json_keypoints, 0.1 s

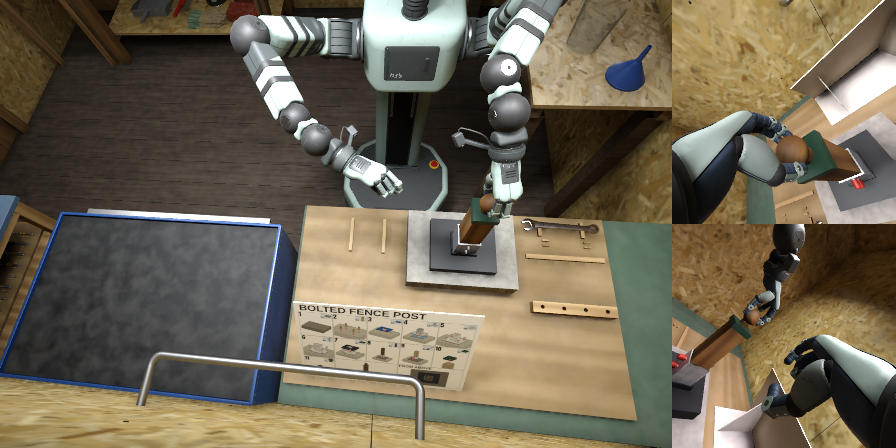R 561 -39 358, 31 53 -79, 39 69 61, 20, tips 14 17 90, 14 62 92, 5 36 62, -8 34 56. L 575 176 364, -1 -1 -100, -97 -25 1, 35, tips 14 -15 105, 20 -63 105, 4 -63 105, -8 -34 52. Base. Camera 961 -54 1136, -38 -12 -92, -10 99 -9
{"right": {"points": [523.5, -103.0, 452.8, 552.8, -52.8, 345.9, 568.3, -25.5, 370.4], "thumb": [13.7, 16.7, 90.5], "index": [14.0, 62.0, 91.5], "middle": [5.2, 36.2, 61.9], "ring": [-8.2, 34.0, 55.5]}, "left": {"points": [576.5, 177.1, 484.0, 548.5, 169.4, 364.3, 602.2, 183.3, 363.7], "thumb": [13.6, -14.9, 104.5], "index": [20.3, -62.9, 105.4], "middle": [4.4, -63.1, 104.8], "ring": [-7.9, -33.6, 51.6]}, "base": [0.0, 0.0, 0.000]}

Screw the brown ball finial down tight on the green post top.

{"right": {"points": [525.0, -104.0, 452.0, 554.1, -53.8, 345.1, 569.6, -26.6, 369.5], "thumb": [13.6, 16.4, 90.4], "middle": [5.2, 36.5, 61.5], "ring": [-8.2, 34.2, 55.0]}, "left": {"points": [578.3, 176.3, 484.2, 557.4, 179.5, 364.3, 597.8, 170.9, 364.1], "thumb": [13.1, -32.0, 101.0], "index": [19.3, -53.5, 103.4], "middle": [5.4, -54.7, 102.8], "ring": [-7.9, -33.6, 50.1]}, "base": [-0.1, 0.0, 0.000]}
